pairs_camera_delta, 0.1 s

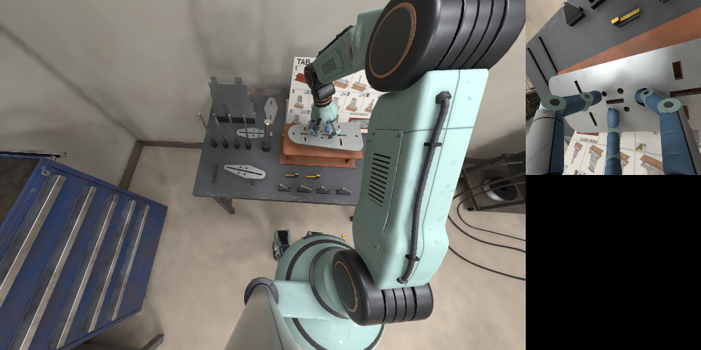R 256 -172 714, 35 52 78, -52 -59 62, 35, tips 0 -27 143, 28 23 149, -12 7 140. Base. Camera 1501, 0 -37 -93

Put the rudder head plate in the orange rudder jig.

position x=-1 y=+0 z=+0 rotation rx=+0.4 ry=+0.6 rz=+0.2 grip=-15 thumb thumb_x=+0 thumb_y=+1 thumb_z=+0 index index_x=-23 index_y=-19 index_z=-15 middle middle_x=+0 middle_y=+0 middle_z=+0 | base forward=+0 left=+0 turn_left=+0.0
